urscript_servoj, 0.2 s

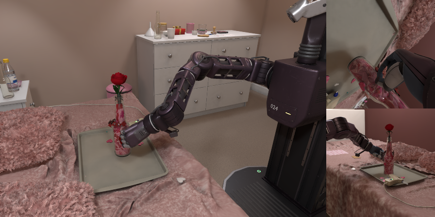R joints 102 10 -126 65 56 -68 11, 684 -152 83, 24 -87 -43, 84 41 -37, 0, tips 14 32 91, 16 42 91, 5 37 54, -8 36 49, -18 35 44. Torso joints 339. Camera 861 524 514, -39 -82 -42, -91 42 1
servoj([1.7829, 0.1825, -2.1918, 1.1313, 0.9718, -1.1783, 0.1984])
rq_move(255)
set_thumb([0.014, 0.032, 0.091])
set_index([0.016, 0.042, 0.091])
set_middle([0.005, 0.037, 0.054])
set_ring([-0.008, 0.036, 0.049])
set_little([-0.018, 0.035, 0.044])
set_torso([0.339])

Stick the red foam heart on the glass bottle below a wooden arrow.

servoj([1.7849, 0.1906, -2.1929, 1.1412, 0.9689, -1.1785, 0.2012])
rq_move(253)
set_thumb([0.016, 0.038, 0.087])
set_index([0.016, 0.039, 0.090])
set_little([-0.018, 0.035, 0.043])
